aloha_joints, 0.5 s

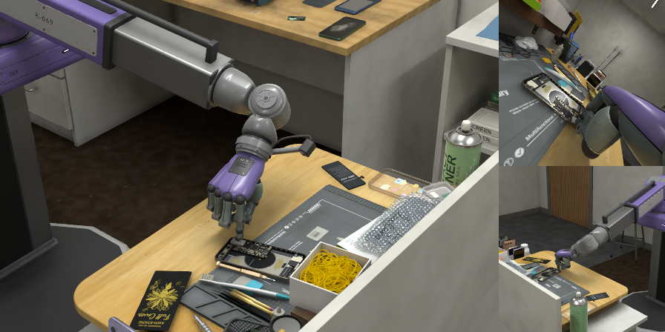R joints -9 78 197 127 80 -83, 756 -46 18, 6 -25 -97, 22 -94 26, 0, tips 21 45 80, 18 49 119, 6 37 87, -8 31 78, -19 32 71. Torso joints 579. Camera 1519 -890 872, -55 64 -53, 77 64 -3
[-0.160, 1.368, 0.197, 2.214, 1.393, -1.446, 0.00, 0.021, 0.045, 0.080, 0.018, 0.049, 0.119, 0.006, 0.037, 0.087, -0.008, 0.031, 0.078, -0.019, 0.032, 0.071, 0.579]

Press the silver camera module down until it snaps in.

[-0.159, 1.355, 0.198, 2.214, 1.385, -1.438, 0.00, 0.021, 0.045, 0.080, 0.018, 0.049, 0.119, 0.006, 0.037, 0.087, -0.008, 0.031, 0.078, -0.019, 0.032, 0.071, 0.578]
